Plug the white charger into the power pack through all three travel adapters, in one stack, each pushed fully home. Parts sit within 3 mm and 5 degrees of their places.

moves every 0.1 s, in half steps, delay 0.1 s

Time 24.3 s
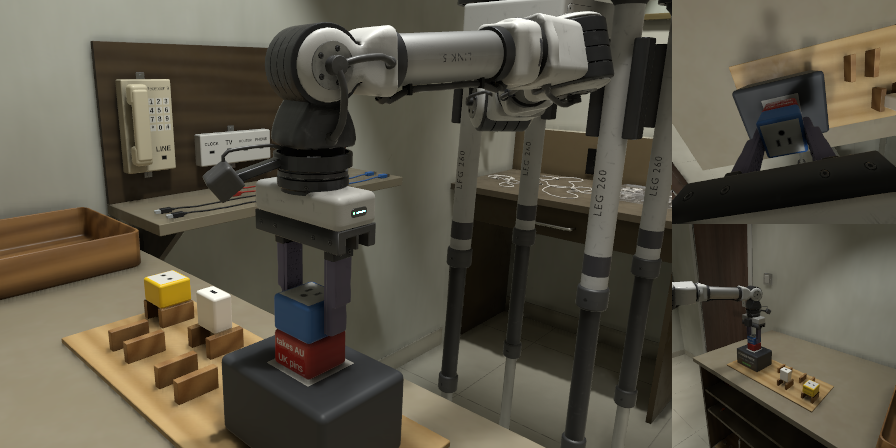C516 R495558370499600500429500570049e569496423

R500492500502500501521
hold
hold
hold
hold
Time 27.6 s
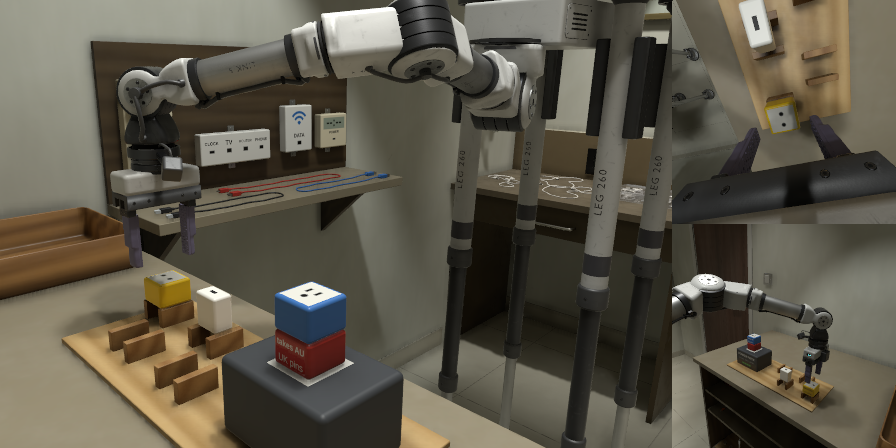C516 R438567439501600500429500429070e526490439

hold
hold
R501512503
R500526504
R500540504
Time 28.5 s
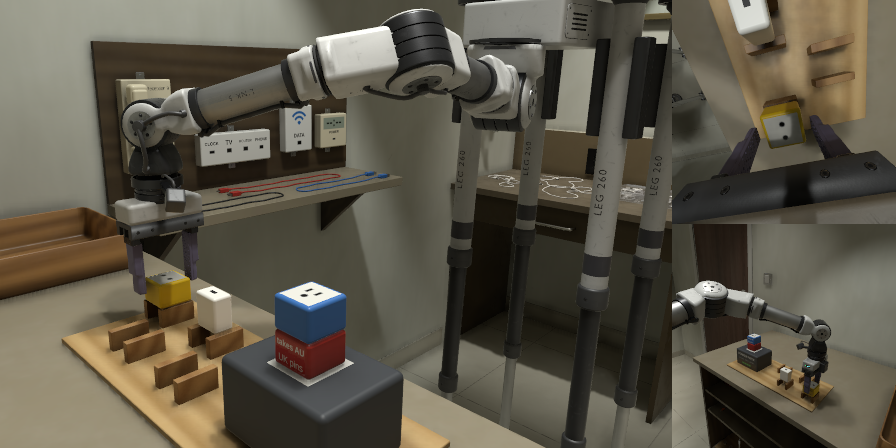C516 R438578440501600500429500429070e525495439

R500514500499500502460
R500506500
R500502500500500500460
R500500500500500500490
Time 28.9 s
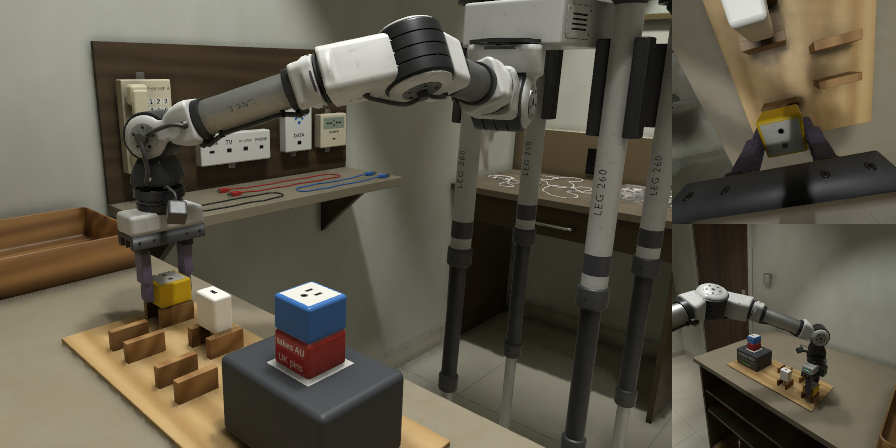C516 R438581440500600500429500429049e525497438

R500500500500500500490
R500500500500500500490
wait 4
R500490500
R501476498
R506454494500504500500
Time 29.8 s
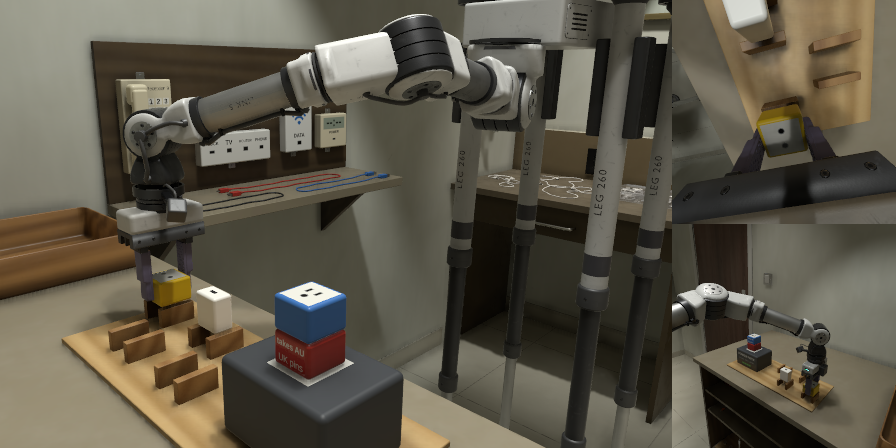C516 R438580440500600500429500429049e525497438

R511436488500514500500
R526430471501544498500
R539430453501574498500
R552436438502592501500
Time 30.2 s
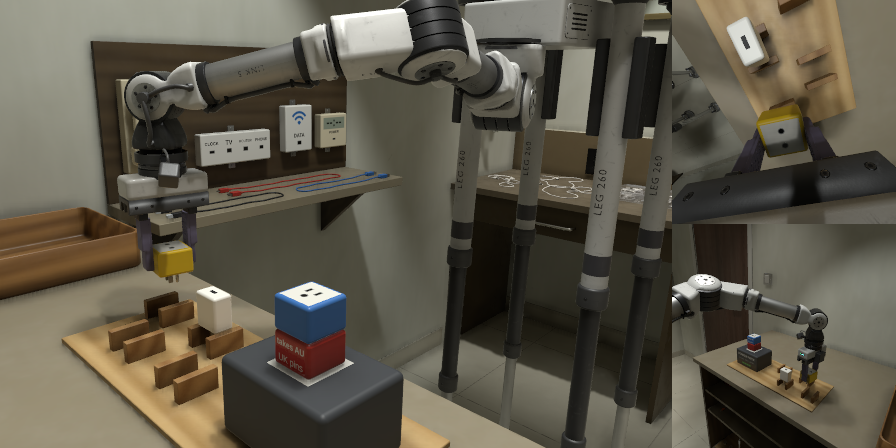C516 R442566436501600500415500448049e529491437

R560442428502602501500
R564448424500606500500
R565452422500606500500
R568456421500606500500
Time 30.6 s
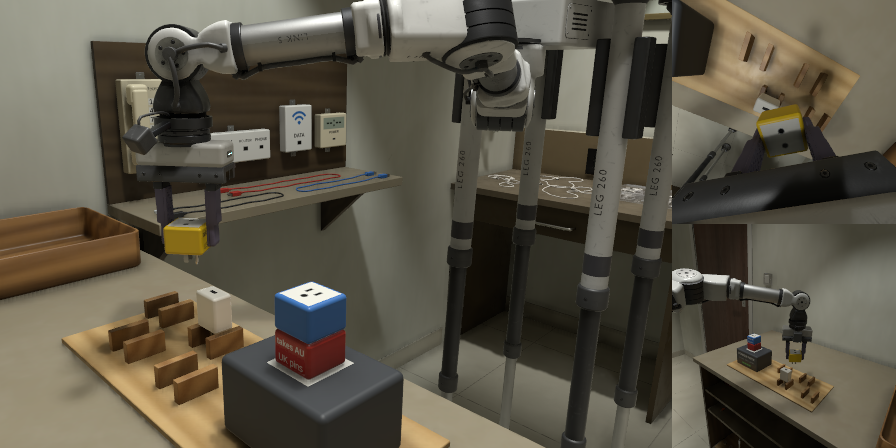C516 R455554420500600500402500521049e543487431

R569460420500608500500
R570462418500608500500
R570464418500606500500
R570466418500606500500
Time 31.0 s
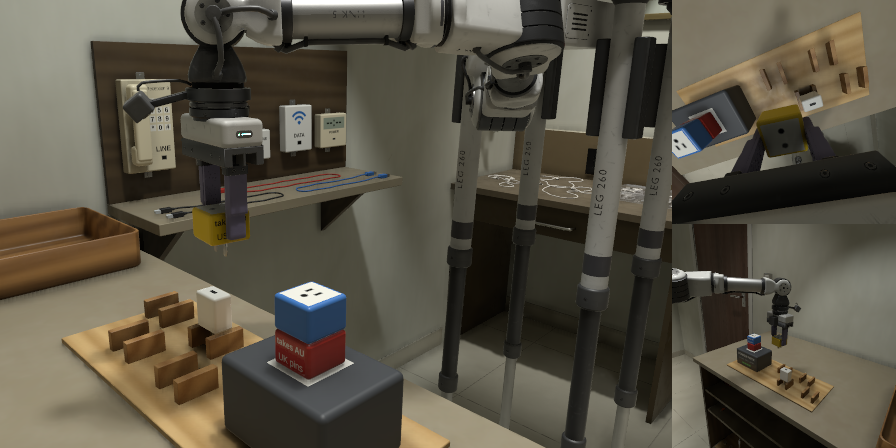C516 R470545402499600500447500585049e556488427

R568468417500606500500
R567470419500608500500
R565474422500606500500
R561480429500596500500
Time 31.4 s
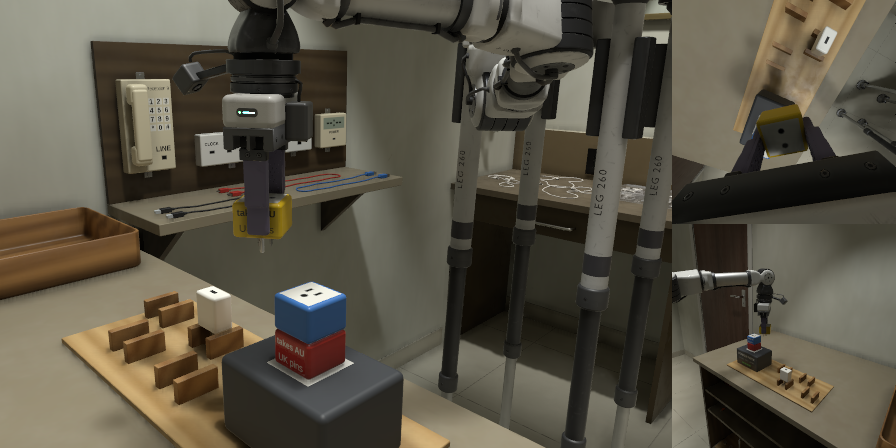C516 R484538384499600501524499597049e564489425

R553484440500584500500
R541490452499556502500
R531496462498526499500
R518502476498510499500
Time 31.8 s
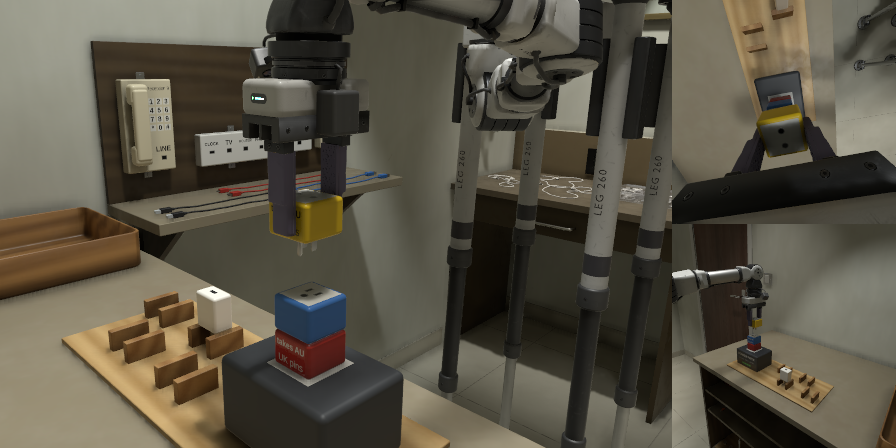C516 R495535371499600501569500573049e567491425

R508508491
hold
R500502500
hold
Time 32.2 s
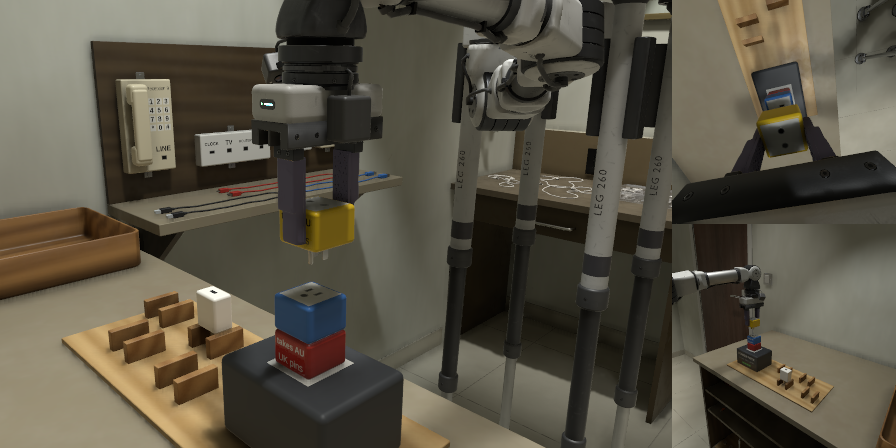C516 R497536369499600500571500571049e567491424

hold
R500500500
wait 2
R497508501
R494516499
R494522499500498500500
R494524499
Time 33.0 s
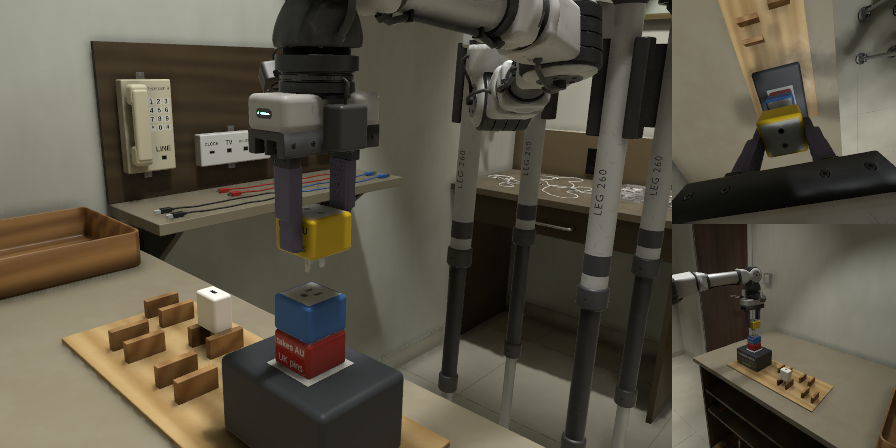C516 R496539369499600501570500571049e567492424

R497522501
R500518500
R501514498
R500512500
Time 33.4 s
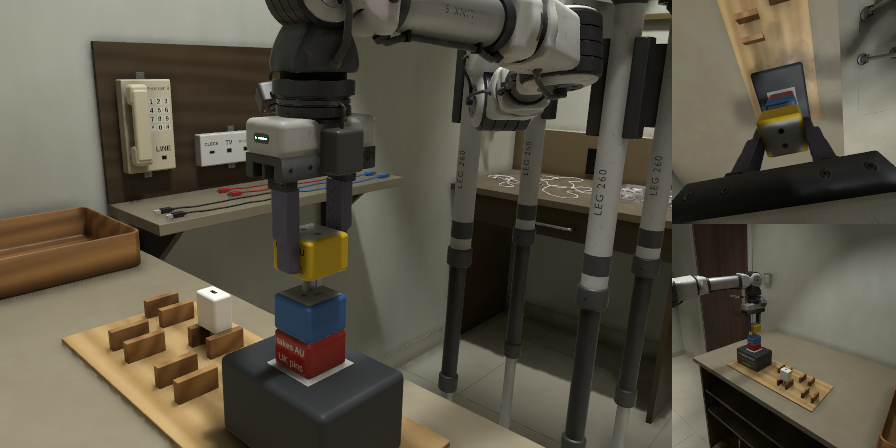C516 R495543369499600500570500572049e567494424

R499512502
R500514500
R500516500
R500516500
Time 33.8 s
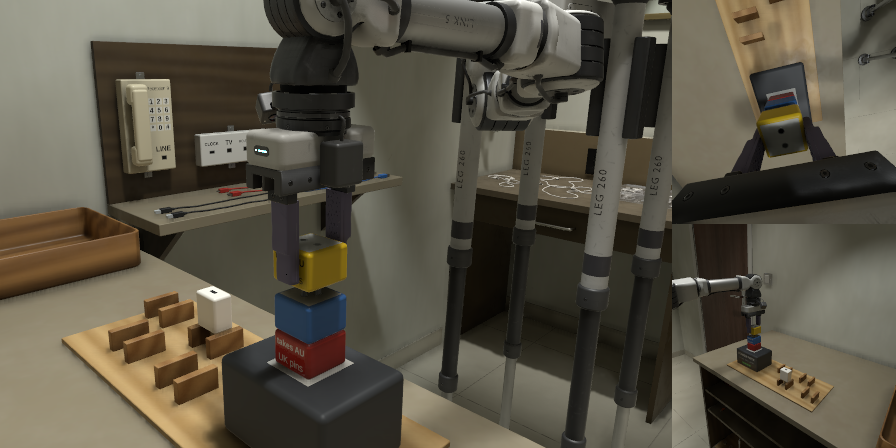C516 R495546369499600500570500571049e567496423

R500514500
R501512498501500498500
hold
hold
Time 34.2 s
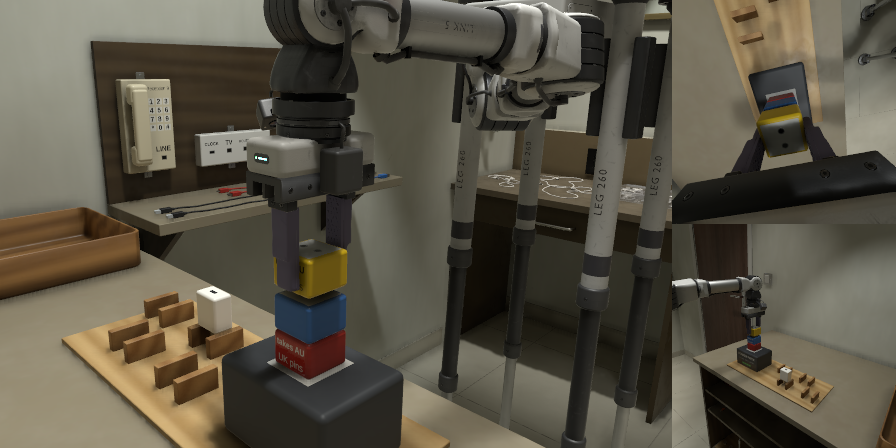C516 R495547369499600501570500571049e567496423

R500520500
R500532500
R500538500
R500542500
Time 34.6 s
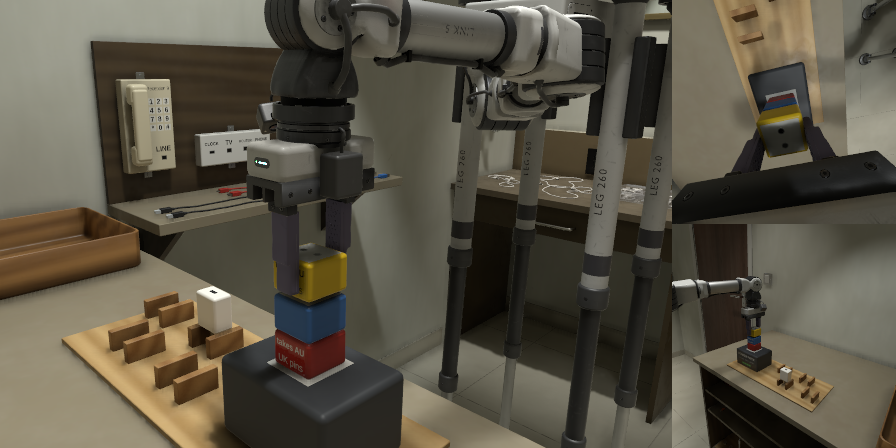C516 R495548369499600500570501571049e568497423

R501536498
R501534498
R501524498
R501512498
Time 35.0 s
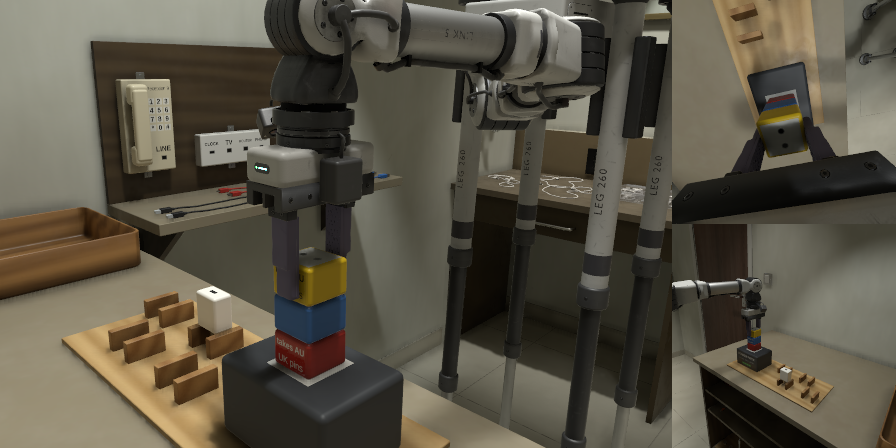C516 R495549369499600500570501571049e567498423

R500502500
R500494500
hold
R500492500
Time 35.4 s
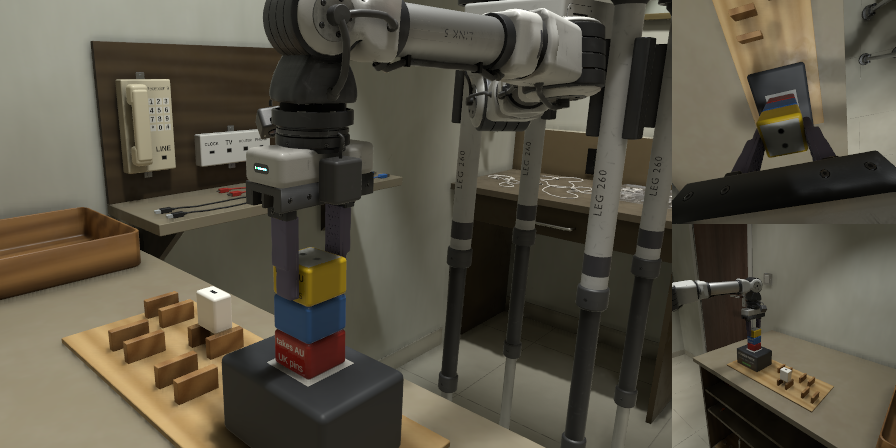C516 R495549369499600501570500571049e568497423

hold
hold
R502494501500500500521
hold
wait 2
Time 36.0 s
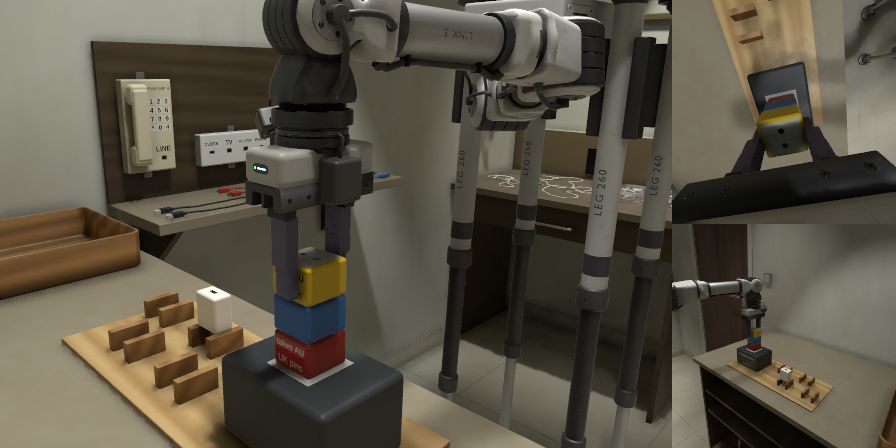C516 R495549369499600501570500571049e568497423

R500496500
hold
hold
hold
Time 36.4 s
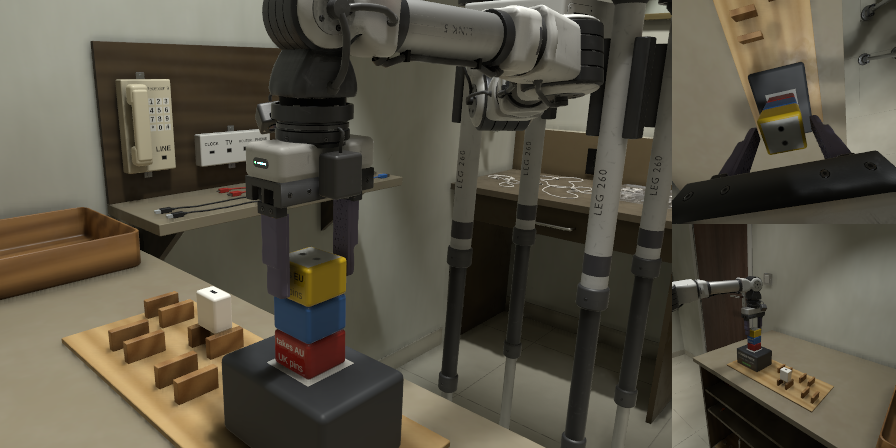C516 R495548369500600501570500571070e567497423

hold
R500488500
R500474500
R497456505
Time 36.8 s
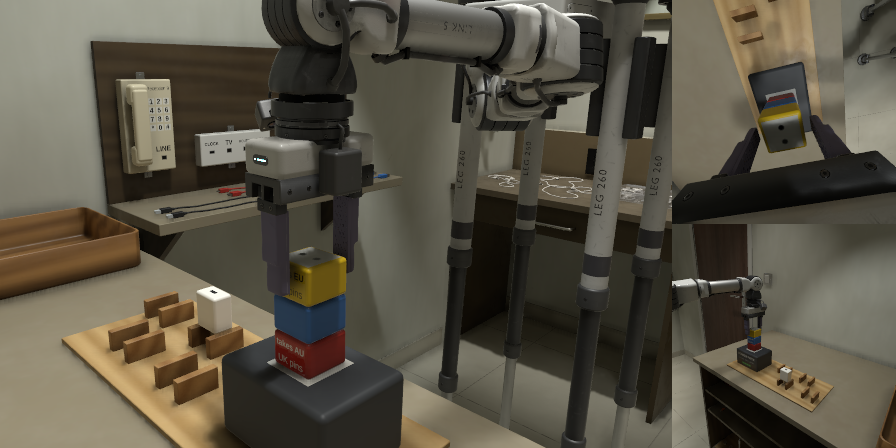C516 R495546369500600501570500571070e567496423

R491448511
R481456526
R469470542
R454490561
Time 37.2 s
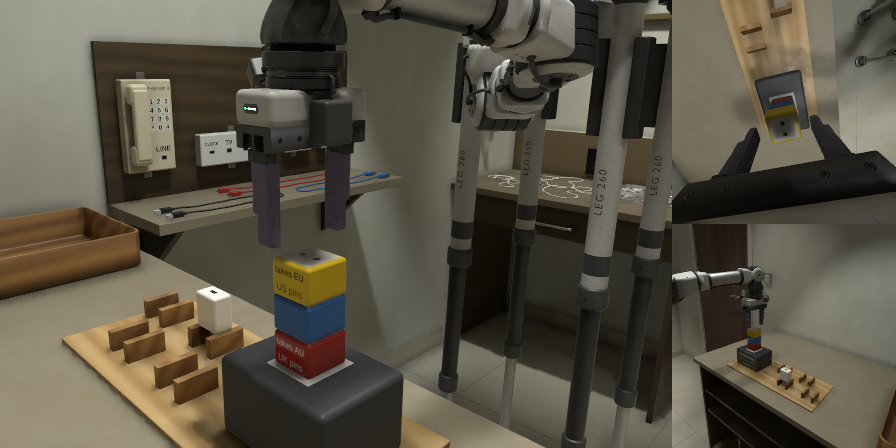C516 R492536373500600501570500571070e566492424

R442506573500502500493
R439520578
R442528577500502500487
R443534576
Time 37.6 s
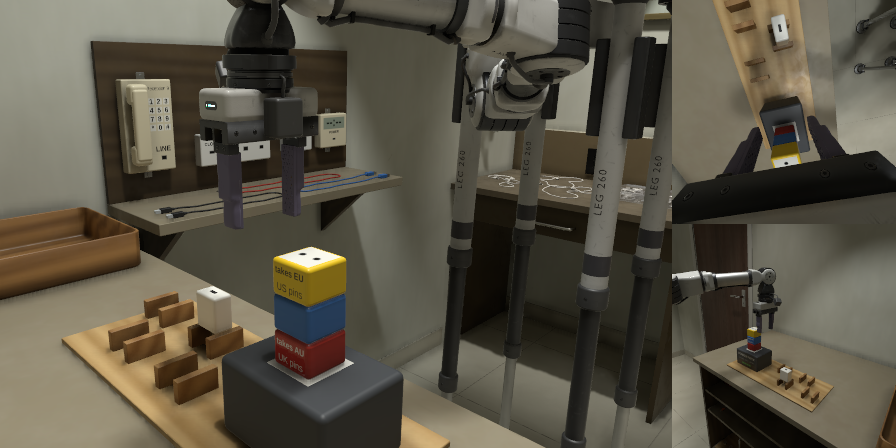C516 R480539389500600500571500571057e563491425

R443538576500500500493
R445544572500500500500
R447548569500502500500
R450552563
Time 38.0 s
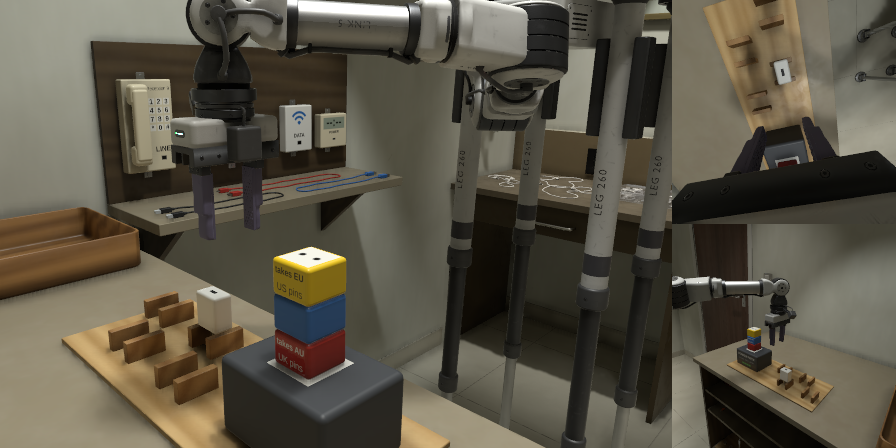C516 R468547405500600500571500570050e558493425

R457554558
R470554540
R482548524
R491536511
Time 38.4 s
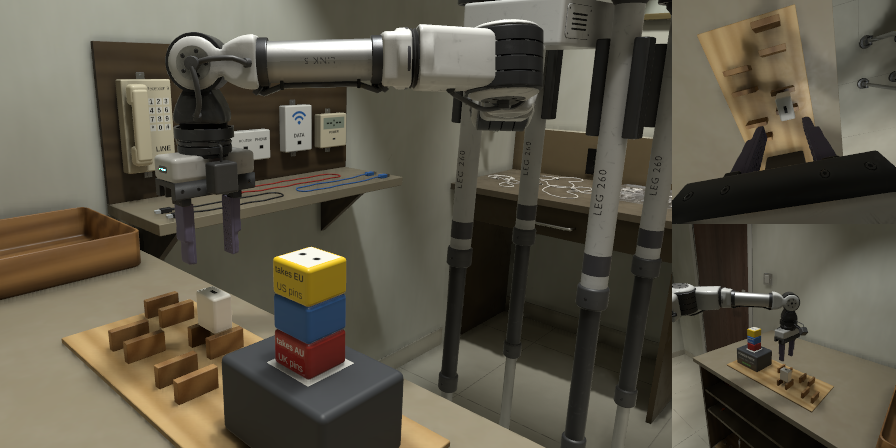C516 R460559416500600500572500570050e551498426

R498524503
hold
hold
R501500498
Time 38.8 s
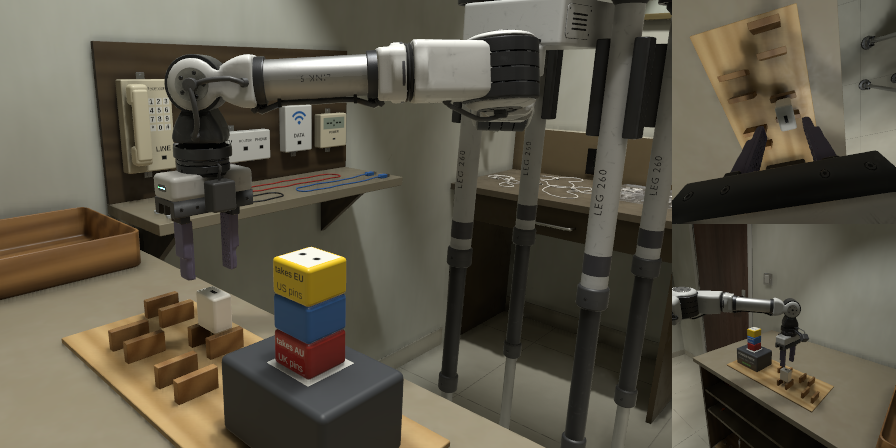C516 R460563417500600500572500570050e550501426

hold
R500500500
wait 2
R503514499
R504530500500498500500
R507546500
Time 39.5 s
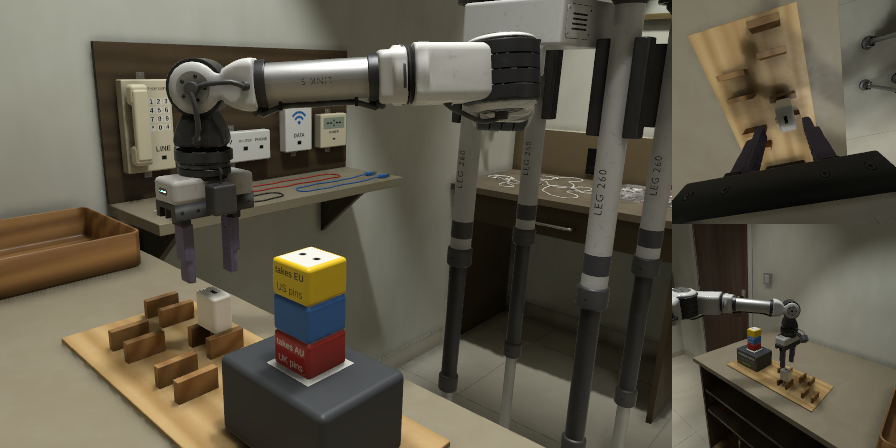C516 R460565417500600500571500570050e550501426

R505554499
R502554501
R499546502500500500460
R500532500500500500460
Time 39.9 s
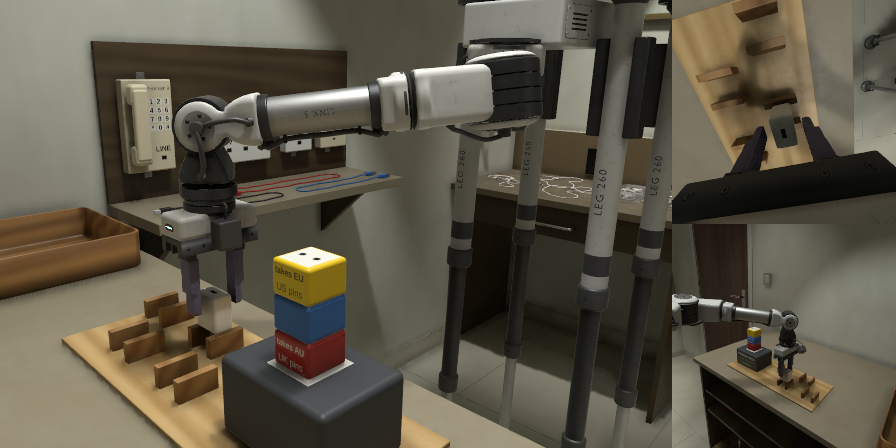C516 R461576417500600500571500571050e551507425

R500518500500500500460
R500506500500500500460
R500502500500500500471
hold
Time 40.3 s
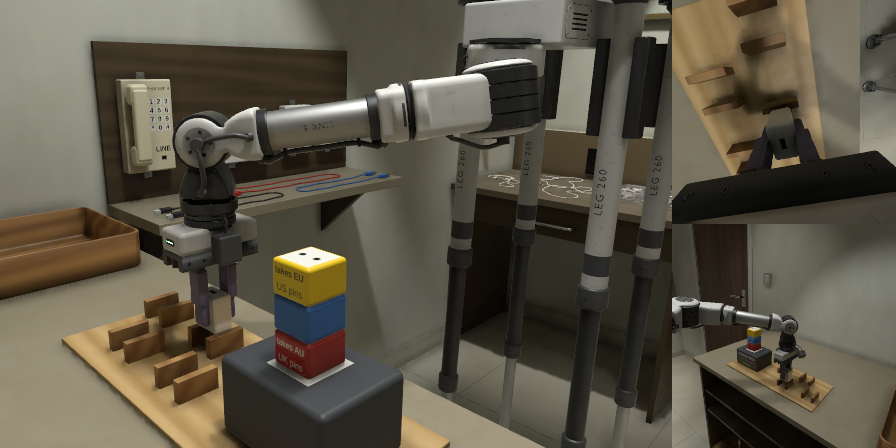C516 R461580417500600500571500571027e550509425

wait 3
R500488500
R501470498
R503440495
R508416491
R518408476
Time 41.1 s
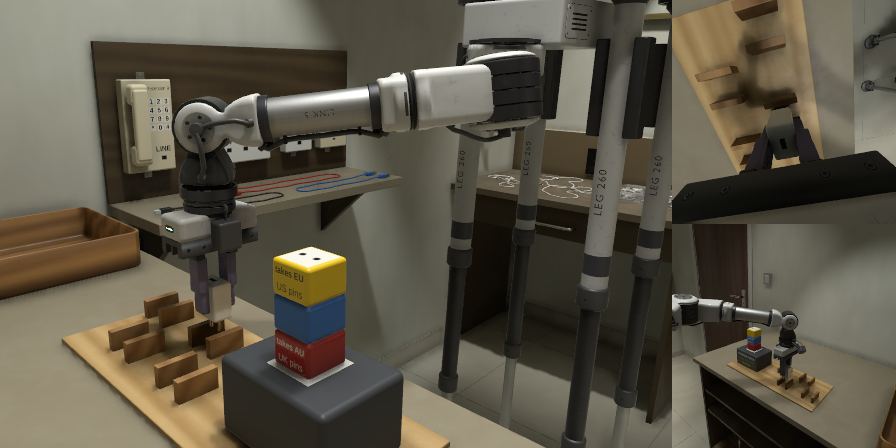C516 R461573417500600500571500571027e551505425

R528410463500498500500
R538416450
R543424442
R547430435
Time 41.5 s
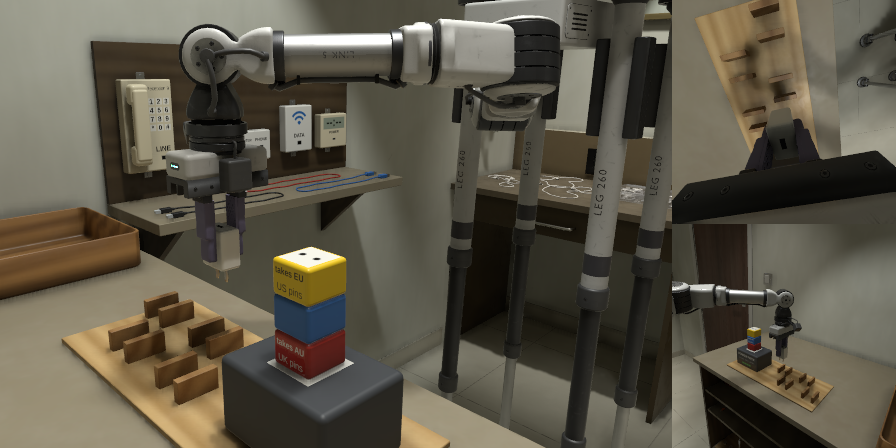C516 R467554409500600500570500571027e556496425

R550436432
R553440431500498500500
R554444430
R554448425
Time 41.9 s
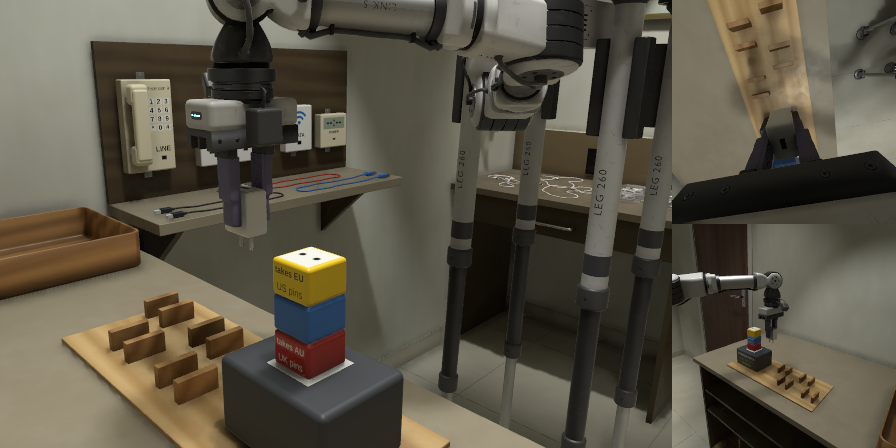C516 R477539394500600500570500571027e562490425

R554452425
R555458428
R550464432
R541476445500498500500
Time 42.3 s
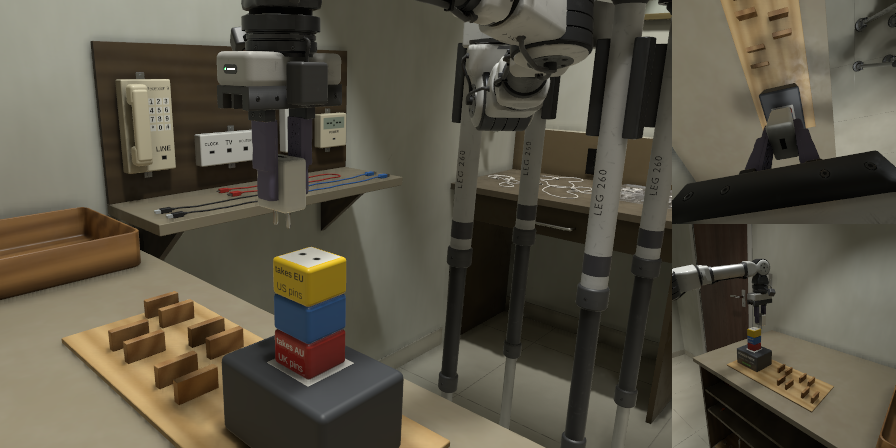C516 R489529378500600500570500572027e564487426

R531486458
R520498472
R510506487
R503506495
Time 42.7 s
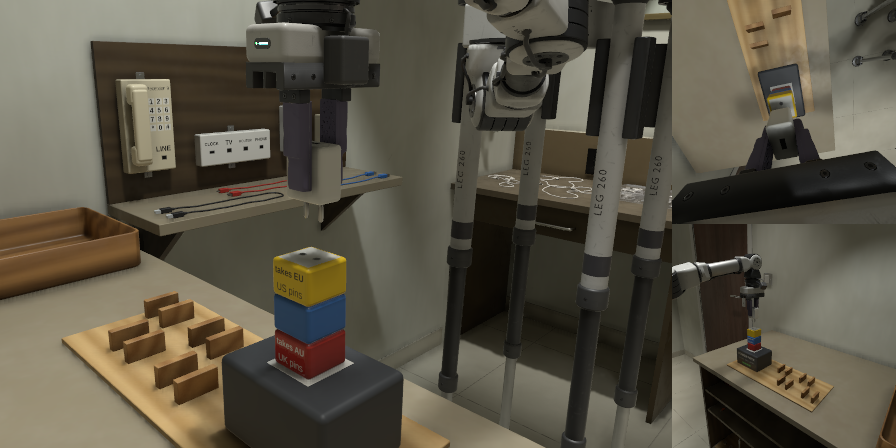C516 R496525368499600501569500572027e563487426

hold
hold
R499500502
hold
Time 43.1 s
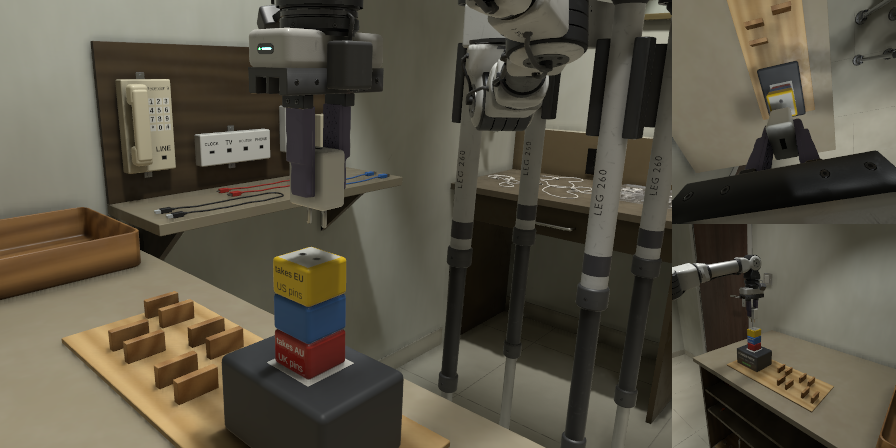C516 R497526368500600500569500572027e563487426

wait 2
R496508502
R492516507499500497500
R492524507499498497500
R494526506
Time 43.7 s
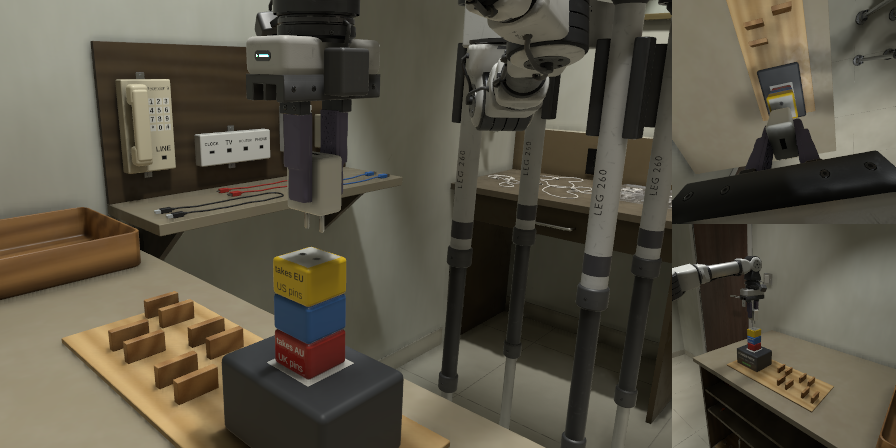C516 R496528368500600500569500572027e563488426

R498524503
R499520502
R500514500
R501512498
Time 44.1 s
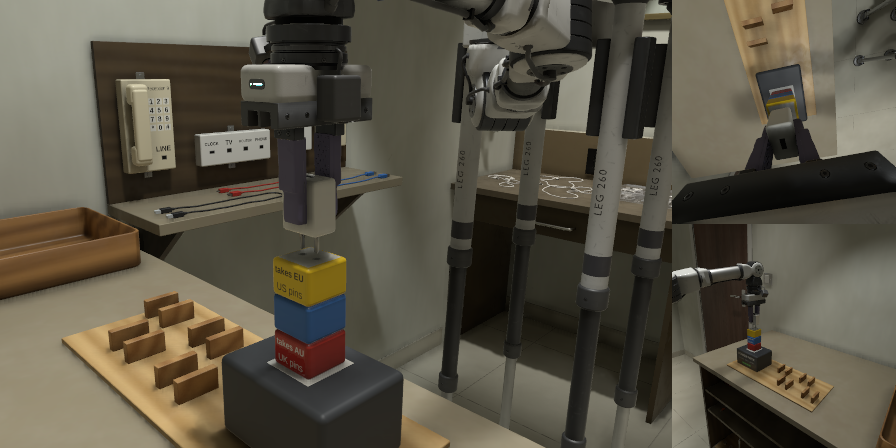C516 R495533369501600500569499573027e564490425

R501510498
R500512500
R500514500
R500518500
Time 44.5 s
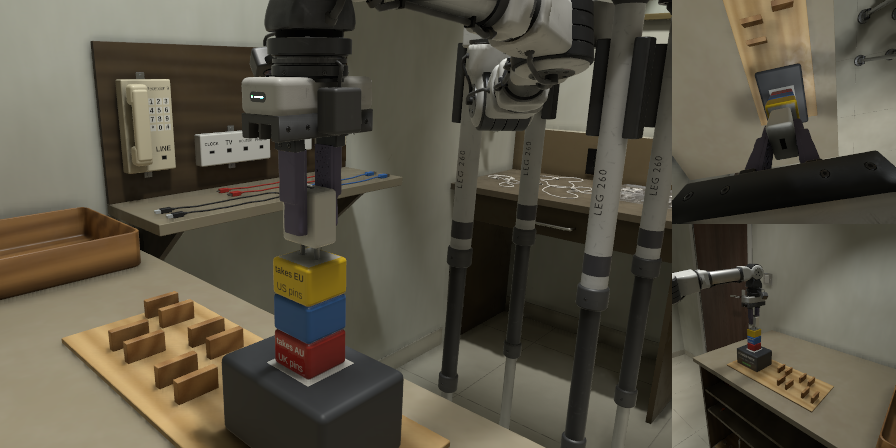C516 R495535369500600500569500573027e565491425

R500516500
hold
hold
hold
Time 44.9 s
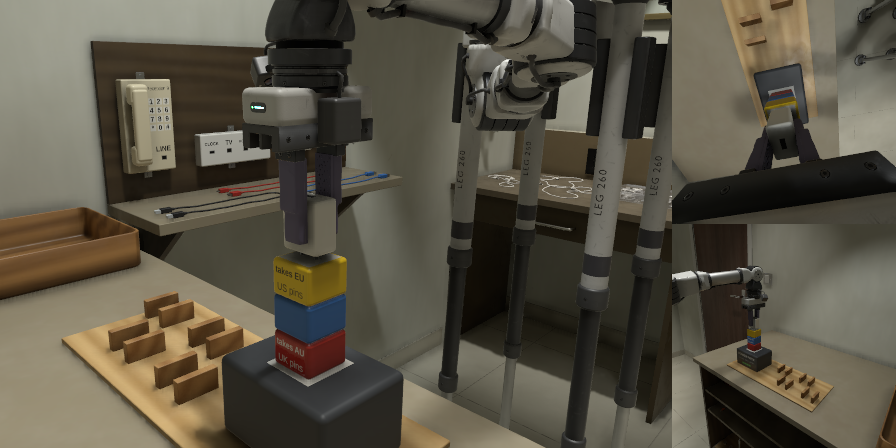C516 R495537369501600500569500573027e565492424

R500518500
R500530500
R500538500
R500544500
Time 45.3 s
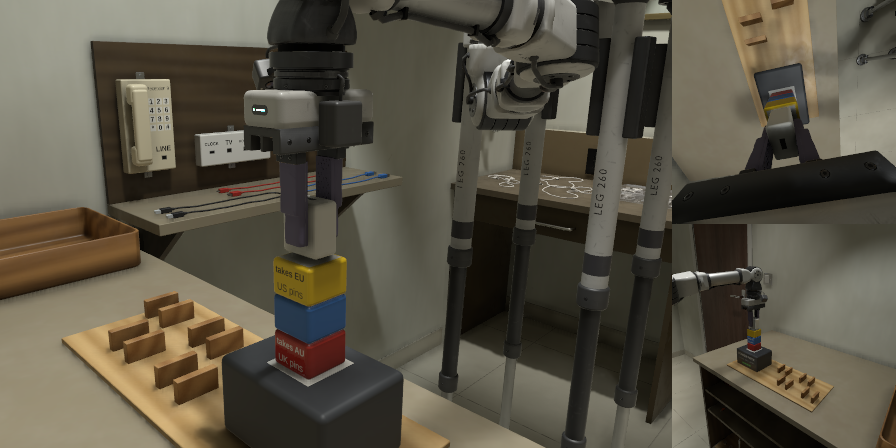C516 R495538369500600499569501573027e566492424

R500536500
R500534500
R501524498
R501512498
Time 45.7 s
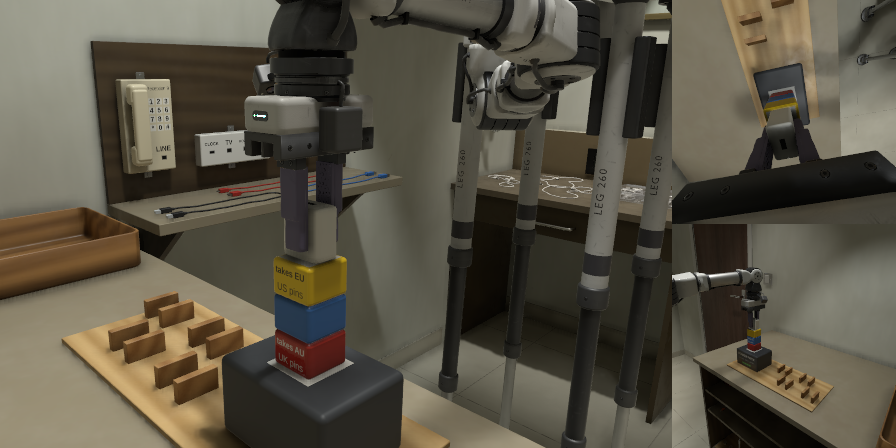C516 R495539369500600499569501573027e566493424

R500504500
R500496500
hold
hold
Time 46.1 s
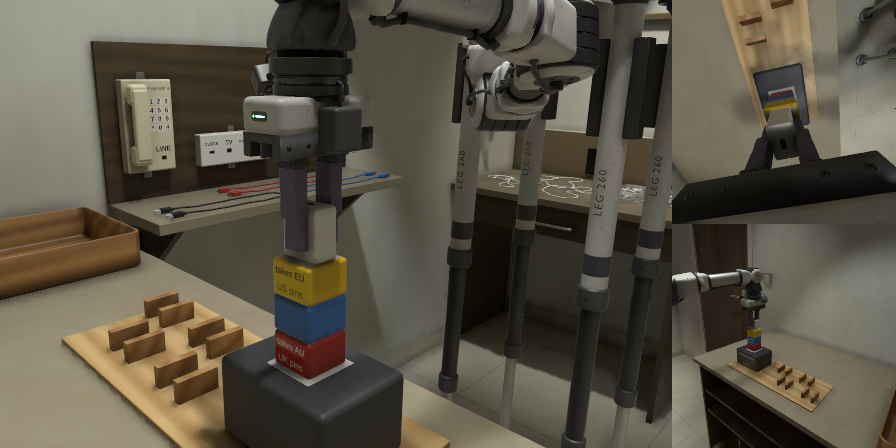C516 R495539369500600500569500573027e566492424

hold
R500496500500500500521
hold
hold
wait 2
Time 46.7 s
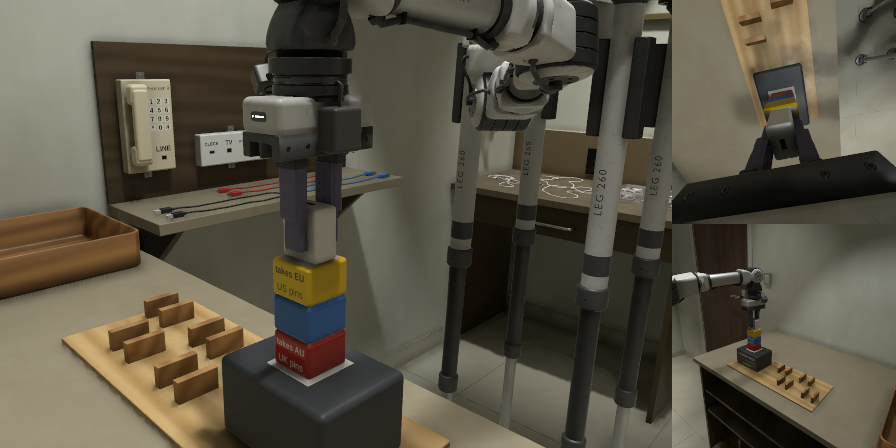C516 R495538369500600500569500572031e566492424

hold
hold
hold
R500494500
R500480500
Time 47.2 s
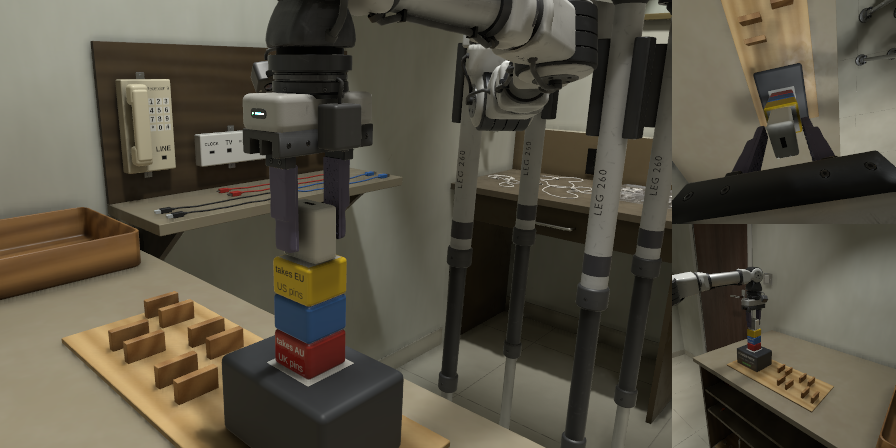C516 R495538369500600500569500573048e566492424

R502458501
R502432504
R506422510
R511430520
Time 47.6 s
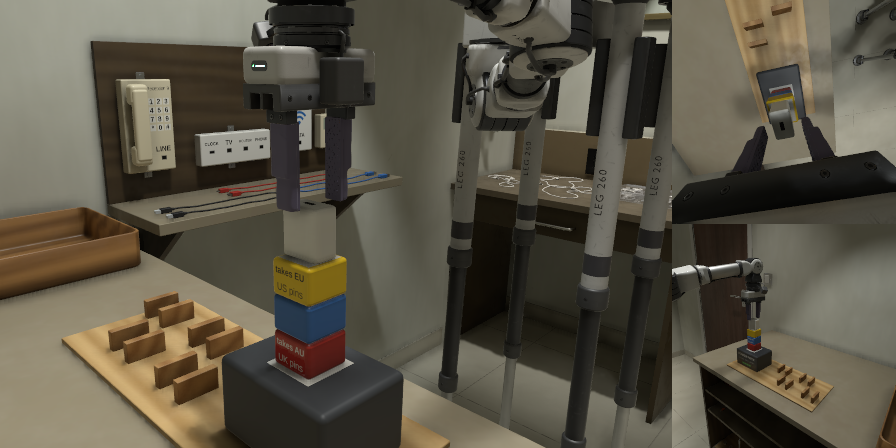C516 R495527370500600500569500573048e564488426

R519450532
R525470540
R524486539
R516494528
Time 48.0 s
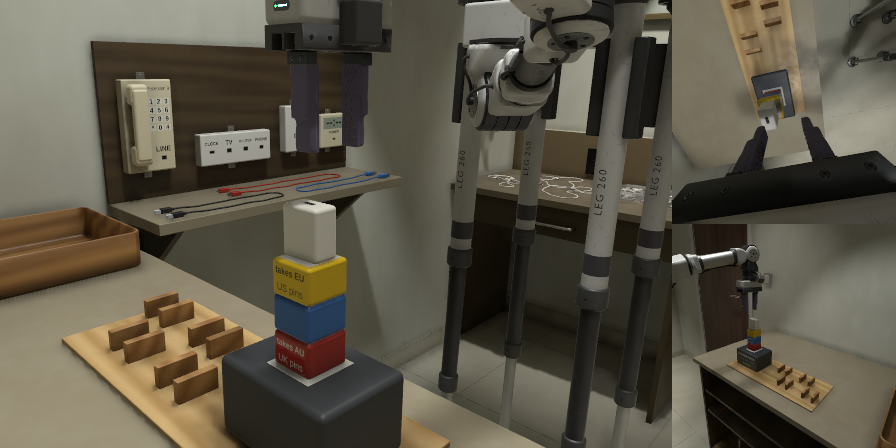C516 R500517377500600500569500573048e570482427

R509498517
hold
hold
hold
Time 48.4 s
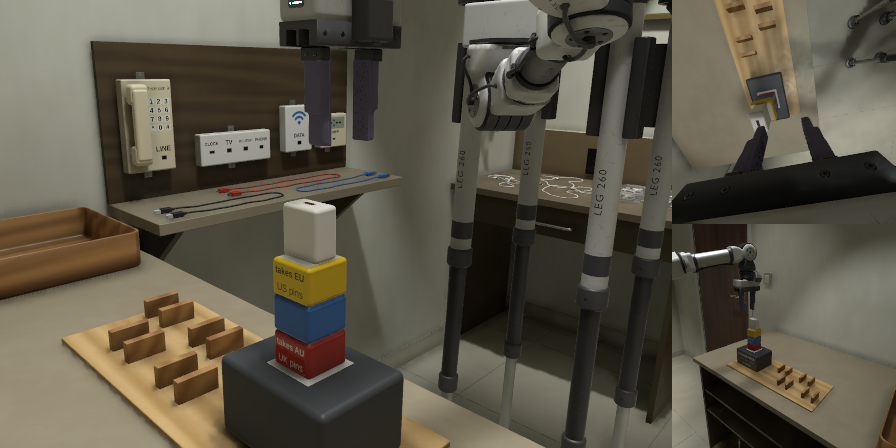C516 R502517380500600500569500573048e575480427

hold
hold
hold
hold
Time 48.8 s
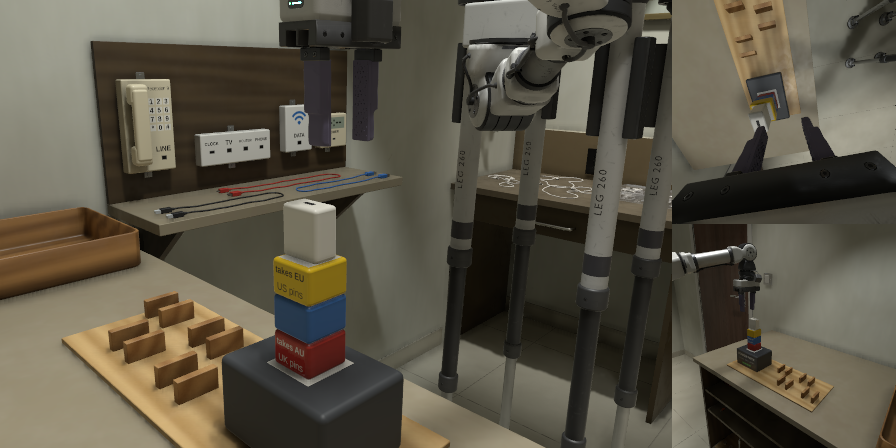C516 R502517380500600500569500573048e575481427

hold
hold
hold
hold
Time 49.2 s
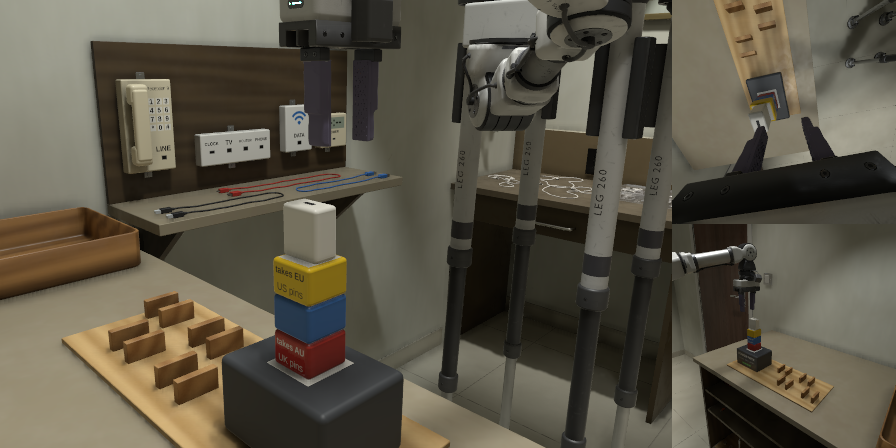C516 R502517380500600500569500573048e575481427

done
